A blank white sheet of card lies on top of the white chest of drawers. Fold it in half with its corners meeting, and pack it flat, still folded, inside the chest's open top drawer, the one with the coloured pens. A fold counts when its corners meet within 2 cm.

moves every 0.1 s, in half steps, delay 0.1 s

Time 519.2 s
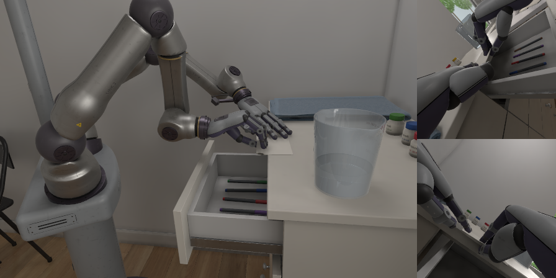C521 R531575434574567490566426491000t516542637i523557639m506557638r488555634 L535588467521597485457523588053t561402579i534339602m506327608r478340606

L501484496495496497500
L508474498492490494500
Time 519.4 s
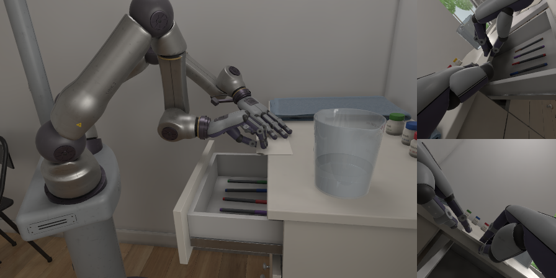C521 R531575434574567490566426491000t516542637i523557639m506557638r488555634 L535587467522596484457524587051t560402579i534341605m506329610r478340606

R498498501 L513468507491480492500
R498492501 L517468516491472490500t501500500
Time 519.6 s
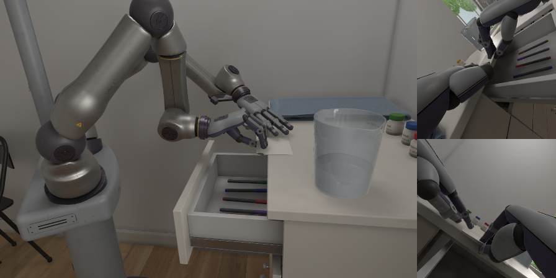C521 R531574434574567490566426491000t516542637i523557639m506557638r488555634 L537584467525595481454529584050t559402578i533341605m505330611r478340606

R494486500500502500500 L520470523491468492500t502500501
R487480500 L521476527494468494500
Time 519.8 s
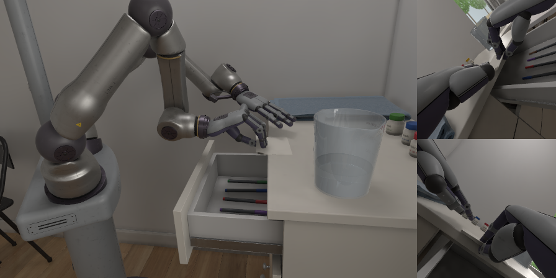C521 R531573434574567490566426491000t516542637i523557639m505557638r488555635 L539580468531593480445534576050t560402578i533341605m505330611r478340606

R480474496501504502500 L520478525494468494500t499500500
R470474492501508504500 L517480520496472493500
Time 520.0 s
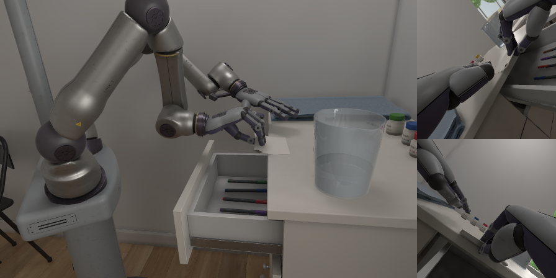C521 R529571434573567489566426490000t516542637i523556639m505557638r488555634 L542577472535592481437538568050t561402579i533341605m506330611r478340606

R463476489502512506500 L511484515496480495500
R458482486502516508500 L507490510499488496500
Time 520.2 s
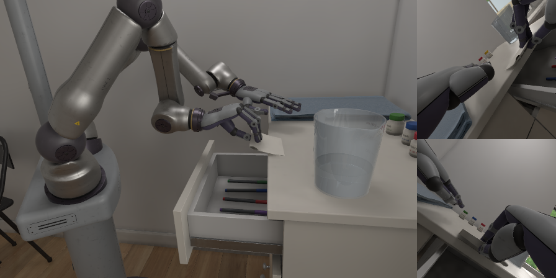C521 R525568433572568487567427488000t516542637i523556639m506557638r488555634 L544575474539590483432541561050t559402578i533341605m505330611r478340606

R455486485502516508500 L506494505499492498500t501500500
R455488485500516506500 Lt502500501
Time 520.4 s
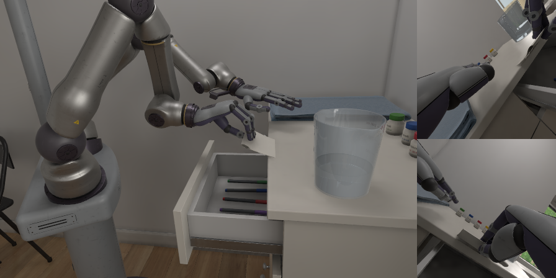C521 R520566431569571483568429483000t516542637i523556638m505557638r488555634 L544574474540590483430542558050t559402578i533341605m506330611r478340606

R460488485500514506500
R467492487502512506500 Lt499500500
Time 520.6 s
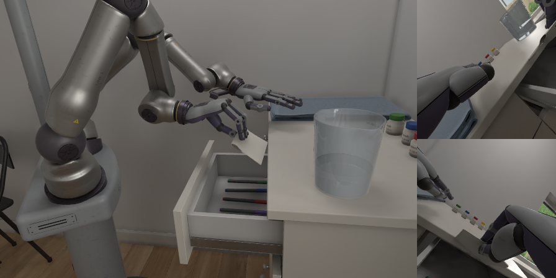C521 R515565429566572480569431479000t516542637i523556638m505557638r488554634 L545574475541590483429542557050t561402579i533341605m505330611r478340606

R476494491501510504500 L500500500
R486496494501506504500
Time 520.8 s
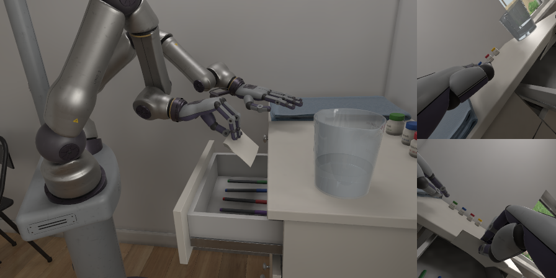C521 R512564428564574478569432475000t516542637i523556638m505557638r488554634 L545574475541590484429542557050t560402579i533341605m506330611r478340606

hold
R497498499 Lt501500500
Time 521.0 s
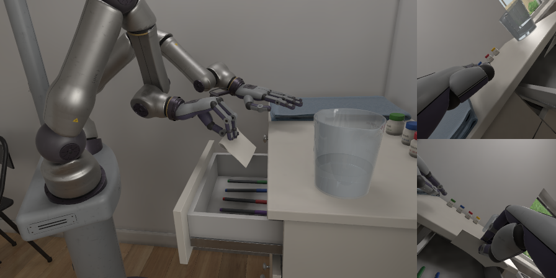C521 R510564427563574477569433473000t516542637i523556638m505557638r488554634 L545574475541590484429542557050t559402579i533341605m506330611r478340606

Lt502500501
hold
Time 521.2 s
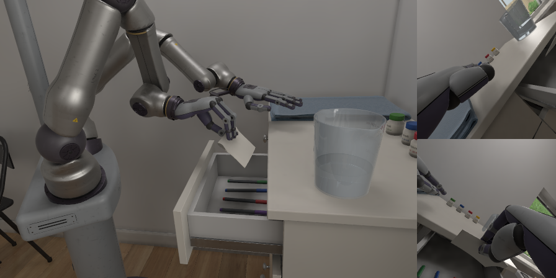C521 R510564427563574477570433473000t516542637i523556638m506557638r488554634 L545574475541590484430542557050t560402579i533341605m505330611r478340606

Lt499500500
R501508497501500502500
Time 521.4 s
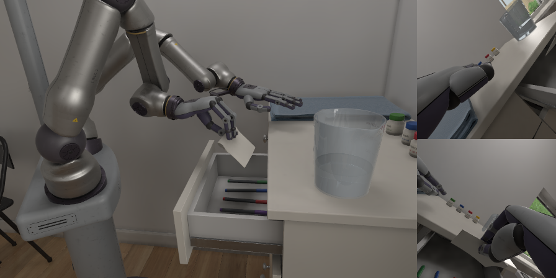C521 R510564427562574477570433473000t516542637i523556638m505557638r488554634 L545574475541590484430542557050t561402579i533341605m506330611r478340606

R504516492502502506500
R508528487503502510500
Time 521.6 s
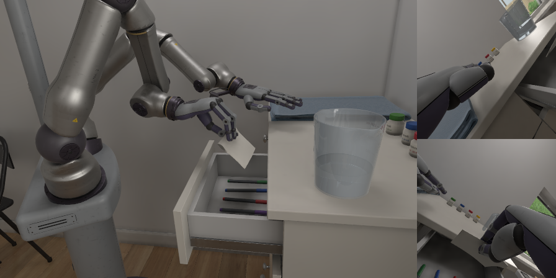C521 R510566426561576477571435473000t516542637i523556638m506557638r488554634 L545574475541590484430542557050t559402579i533341605m505330611r478340606

R512542479505502515500 Lt501500500
R517550474508502518500 Lt502500500
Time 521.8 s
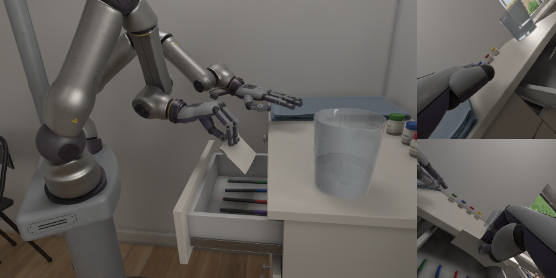C521 R512570424556580478574439471000t516542637i523556638m506557638r488554634 L545574475541590484430542557050t559402579i533341605m506330611r478340606

R519550473508502520500
R520550477508500520500 Lt499500500
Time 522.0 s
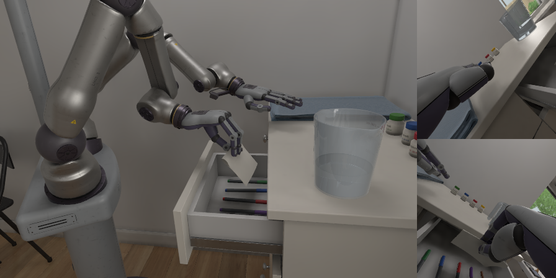C521 R514576421550584480578446469000t516542637i523556638m506557638r488554634 L545574475541590484430542557050t561402579i533341605m506330611r478340606

R521550479508500518500
R516544484505500515500
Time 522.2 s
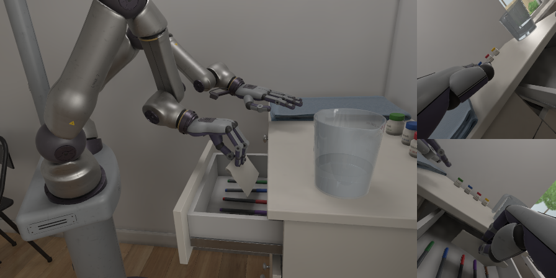C521 R516582419544588483582453467000t516542637i523556638m505557638r488554634 L545574475541590484430542557050t559402579i533341605m505330611r478340606

R510540493504500511500
R506530498502500508500 Lt501500500
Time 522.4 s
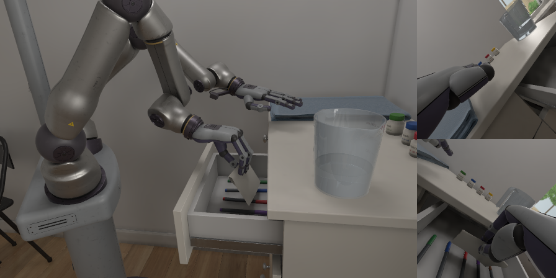C521 R517587418540590484584457467000t516542637i523556638m506557638r488554634 L545574475541590484430542557050t559402579i533341605m506330611r478340606

R502518499501500504500 Lt502500500
R500510500
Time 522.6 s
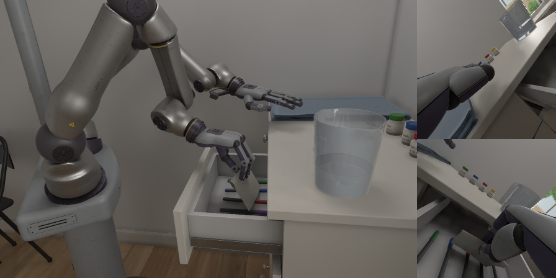C521 R517589418538591484585459466000t516542637i523556638m506557638r488554634 L545574475541590484430542557050t560402579i533341605m505330611r478340606

R500504500501500502500 Lt499500500
hold
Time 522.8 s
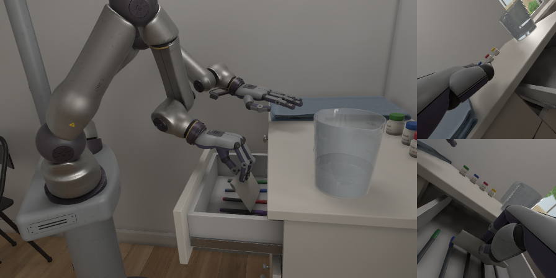C521 R517589418538591484585459466000t516542637i523556638m505557638r488554634 L545574475541590484429542557050t560402579i533341605m506330611r478340606

hold
hold
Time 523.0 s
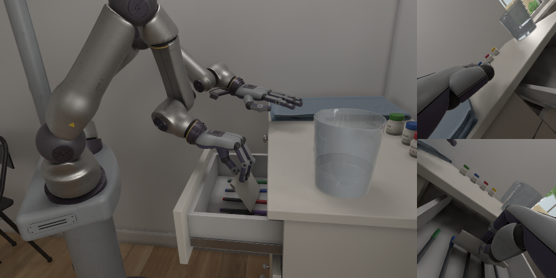C521 R517589418537591485585459466000t516542637i523556638m506557638r488554634 L545574475541590484429542557050t559402579i533341605m506330611r478340606

Rt501510496i500495498m500500499r500503500 Lt501500500
Rt501495499i501511501m500513500r499516501 Lt502500501
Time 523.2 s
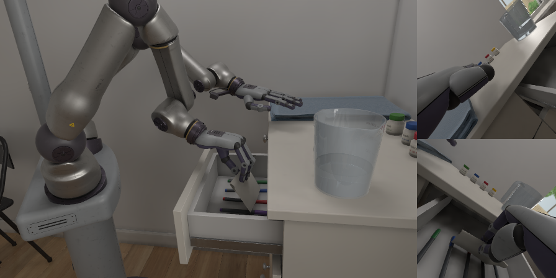C521 R517589418538591485585459466000t516542637i523556638m506557638r488554634 L545574475541590484429542557050t559402579i533341605m505330611r478340606

Rt500481500i502522501m500520500r498525501
Rt500477500i502524500m500523500r498526499 Lt499500499
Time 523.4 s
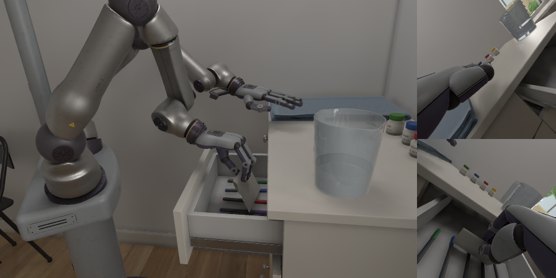C521 R517589418538591485585459466013t517537636i524565640m505568638r487568635 L545574475541590484430542557050t561402579i533341605m505330611r478340606

Ri502518499m500516500
Ri501509498r499507499 Lt499500499
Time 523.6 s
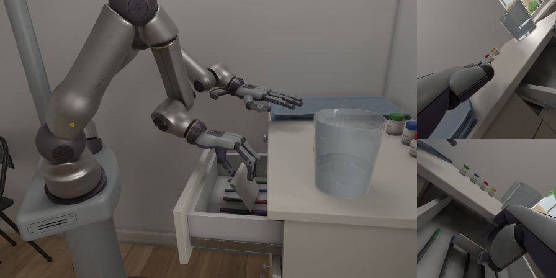C521 R517589418538591485585459466042t516522637i525580639m505581638r485583634 L545574475541590484430542557050t559401578i533341605m505330611r478340606

hold
Lt501500501
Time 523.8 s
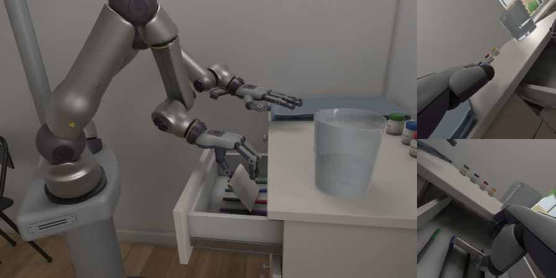C521 R517589418538591485585459466048t516519636i525583638m505583638r485584634 L545574475541590484430542557050t559401578i533341605m506330611r478340606

Lt502500501
hold
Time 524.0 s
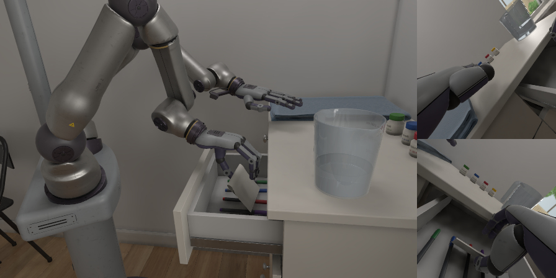C521 R517589418538591485585459466048t516519636i525584638m505584638r485584634 L545574475541590484430542557050t560402579i533341605m506330611r478340606

Rt500501500 Lt499500499
Lt498500499
hold
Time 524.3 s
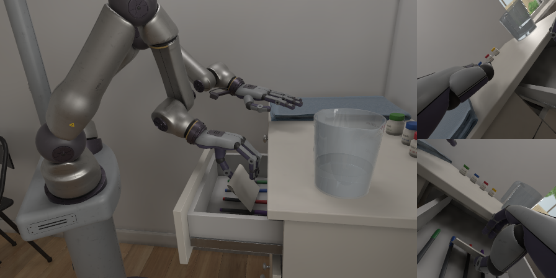C521 R517589418538591485585459466048t516519636i525584638m505584638r485584634 L545574475541590484430542557050t560401579i533341605m505330611r478340606

hold
R498502501 Lt501500501
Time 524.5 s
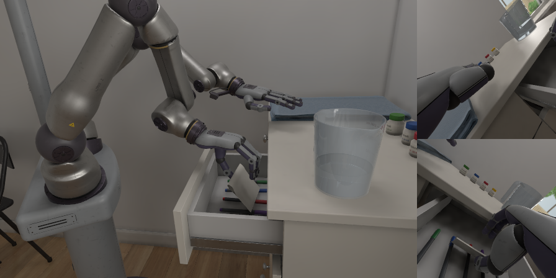C521 R517589418538591485585459466048t516519636i525584638m506584638r485584634 L545574475541590484430542557050t559401578i533341605m506330611r478340606

R498506501503500503500 Lt502500501
R496512501504500507500
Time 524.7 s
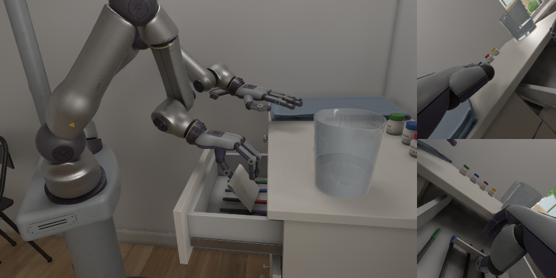C521 R517590418537592485585461466048t516519636i525584638m505584638r485584634 L545574475541590484429542557050t560401579i533341605m505330611r478340606

R494516502504500511500 Lt499500499
R494520502504500513500
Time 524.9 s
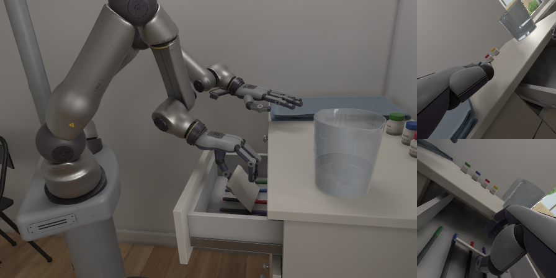C521 R516592418533593487587464466048t516519636i525584638m505584638r485584634 L545574475541590484430542557050t561401579i533341605m505330611r478340606

R494522502506500513500
R492522502507500515500
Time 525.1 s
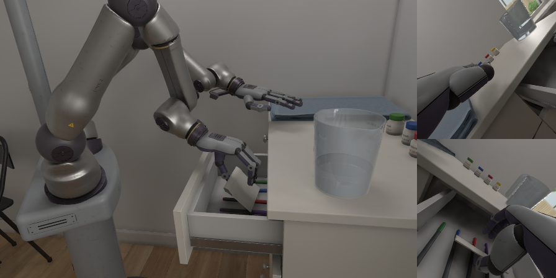C521 R515594419528595489588470465048t516519636i525584638m505584638r485584634 L545574475541590484430542557050t559401578i533341605m506330611r478340606

R493522504507500515500 Lt501500501
R494520502504500513500 Lt502500501
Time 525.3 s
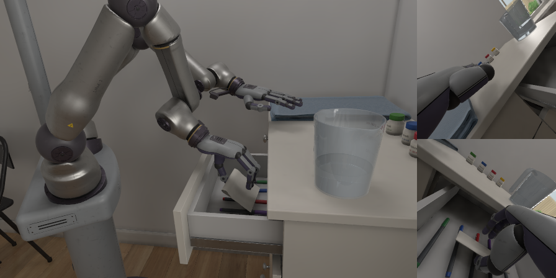C521 R514597419523597491590476464048t516519636i525584638m506584638r485584634 L545574475541590484430542557050t559401578i533341605m505330611r478340606

R492518502504500513500
R487510506505500511500 Lt499500500
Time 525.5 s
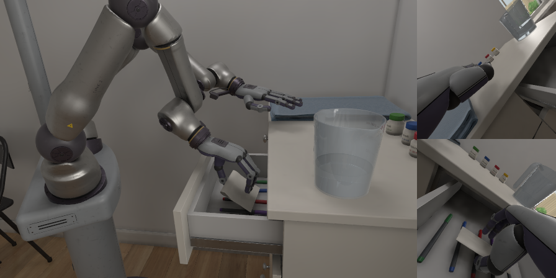C521 R513599419518598492591481464048t516519636i525584638m505584638r485584634 L545574475541590484430542557050t561401579i533341605m505330611r478340606

R483500507
R485498505501500504500
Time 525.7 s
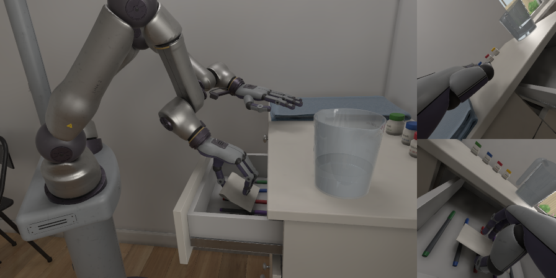C521 R511599420516599494591483463048t516519636i525584638m506584638r485584634 L545574475541590484430542557050t559401579i533341605m505330611r478340606

R490498503
R495490504500500500500 Lt501500500
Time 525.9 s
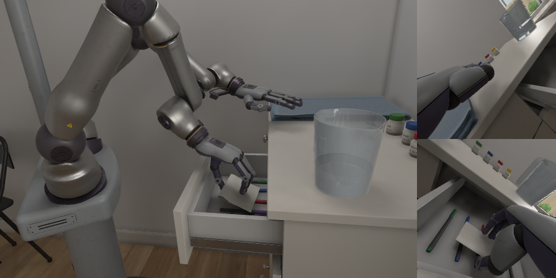C521 R510599421515599494592484463048t516519636i525584638m505584638r485584634 L545574475541590484430542557050t559401579i533341605m505330611r478340606

R496480501499500496500 Lt502500501
R497462499497500490500
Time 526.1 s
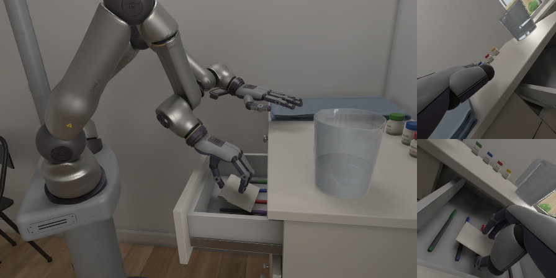C521 R510597421516599494591483463048t516519636i525584638m505584638r485584634 L545574475541590484429542557050t560401579i533341605m506330611r478340606

R497440499494500487500 Lt499500499
R496422499493500485500
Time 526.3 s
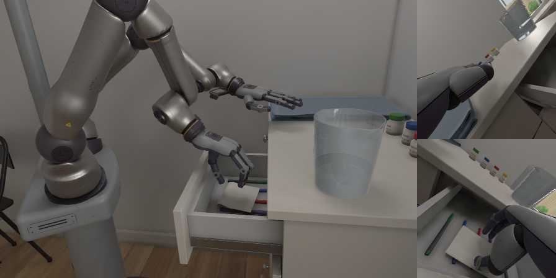C521 R510590421521597492590478464048t516519636i525584638m505584638r485584634 L545574475541590484429542557050t561401579i533341605m505330611r478340606

R489410497495500485500
R482404495496500487500 Lt500501500
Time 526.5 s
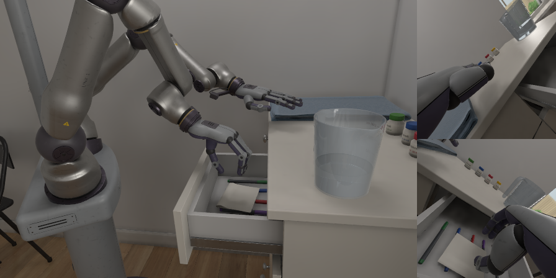C521 R509581420527596490589471464048t516519636i525584638m505584638r485584634 L545574475541590484429542557050t559401578i533341605m506330611r478340606

R477406493495500489500 Lt501500501
R477414494495498491500 Lt502500501
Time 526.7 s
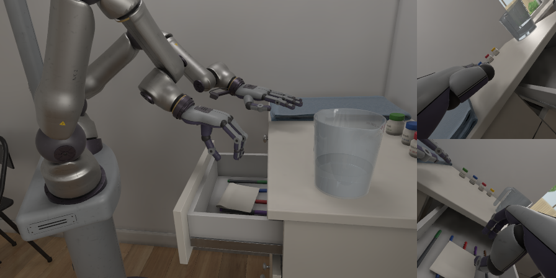C521 R506570419531594488588467465048t516519636i525584638m505584638r485584634 L545574475541590484429542557050t559402578i533341605m506330611r478340606

R479424494498500492500
R484442495 Lt499500499
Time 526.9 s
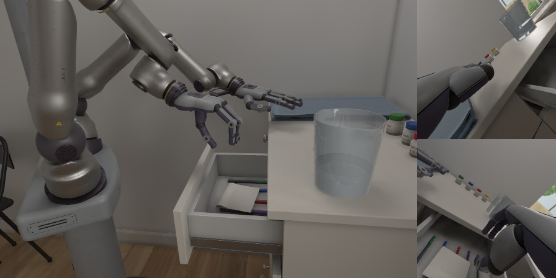C521 R504561419534593487587464465048t516519636i525584638m505584638r485584634 L545574475541590484429542557050t561402579i533341605m506330611r478340606

R491464497499500498500
R497482499
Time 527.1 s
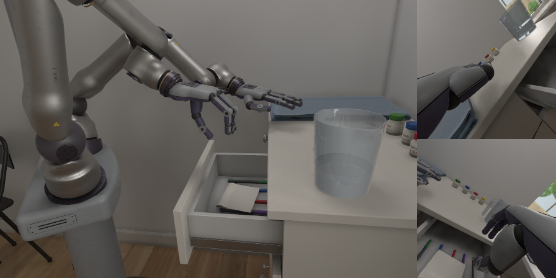C521 R503557418534593486586463465048t516519636i525584638m505584638r485584634 L545574475541590484430542557050t560401578i533341605m505330611r478340606

hold
Lt501500501
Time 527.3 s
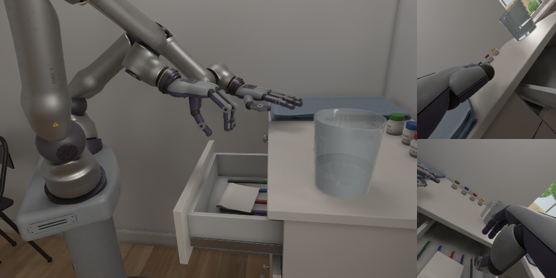C521 R503556418534593486586463465048t516519636i525584638m505584638r485584634 L545574475541590484430542557050t559401578i533341605m506330611r478340606

Lt502500501
hold
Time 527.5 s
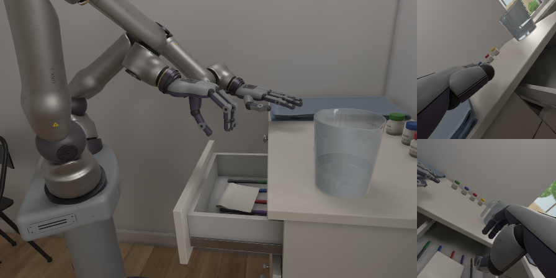C521 R503556418534593486586463465048t516519636i525584638m506584638r485584634 L545574475541590484430542557050t560402579i533341605m506330611r478340606

Lt499500500
hold
hold
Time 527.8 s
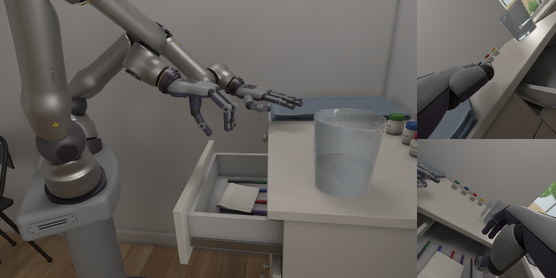C521 R503556418534593486586463465048t516519636i525584638m506584638r485584634 L545574475541590484430542557050t560401579i533341605m505330611r478340606

hold
Lt501500500
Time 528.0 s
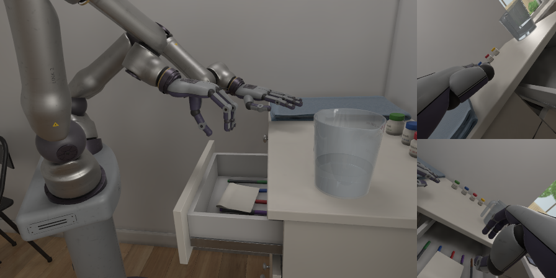C521 R503556418534593486586463465048t516519636i525584638m506584638r485584634 L545574475541590484430542557050t559401579i533341605m505330611r478340606

Lt502500501
hold
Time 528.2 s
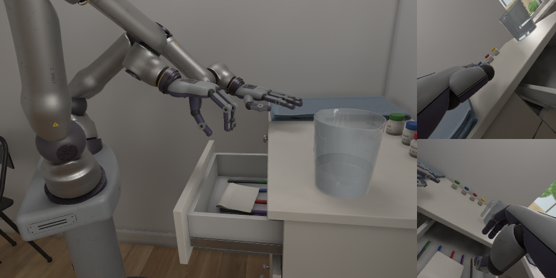C521 R503556418534593486586463465048t516519636i525584638m505584638r485584634 L545574475541590484430542557050t560401579i533341605m505330611r478340606

Lt499500499
Lt498500499
hold
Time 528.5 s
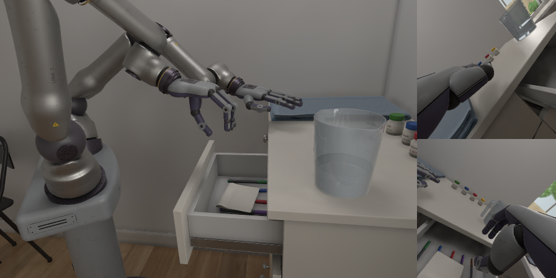C521 R503556418534593486586463465048t516519636i525584638m505584638r485584634 L545574475541590484430542557050t560401579i533341605m506330611r478340606

hold
Lt501500500
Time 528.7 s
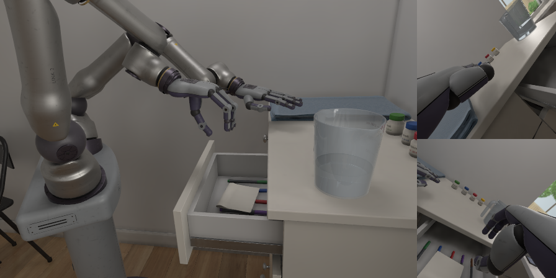C521 R503556418534593486586463465048t516519636i525584638m505584638r485584634 L545574475541590484430542557050t559401578i533341605m505330611r478340606

Lt502500501
hold
Lt499500500
hold
hold
hold
Lt501500500
Lt503500501
Lt502500501
Lt499501500
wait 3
Lt501500500
Lt502499500
hold
Lt499500500
done
